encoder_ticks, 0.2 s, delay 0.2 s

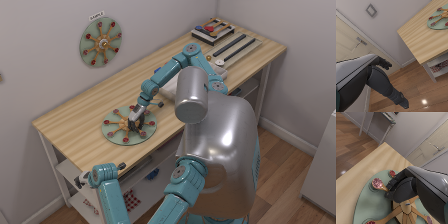R joints 112 62 -113 123 82 -39 10, 467 -175 832, -4 2 -100, 59 81 -1, 5, tips 16 36 125, 24 55 126, 7 57 125. L joints 64 78 -28 132 78 -82 35, 457 305 972, 0 0 -100, -97 26 0, 96, tips 15 12 123, 21 -106 124, 4 -106 125. Torso joints 191. Base. Camera -68 969 2120, 23 -69 -68, -96 -29 -2
3324,2751,766,3447,2977,1610,2164,5,16,36,125,24,55,126,7,57,125,2781,2930,1724,3554,2939,1115,2444,96,15,12,123,21,-106,124,4,-106,125,191,0,0,2048

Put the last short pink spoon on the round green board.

3316,2748,764,3439,2984,1617,2143,0,18,50,120,22,48,123,6,52,123,2782,2930,1724,3554,2939,1115,2444,96,15,12,123,21,-106,124,4,-106,125,191,0,0,2048
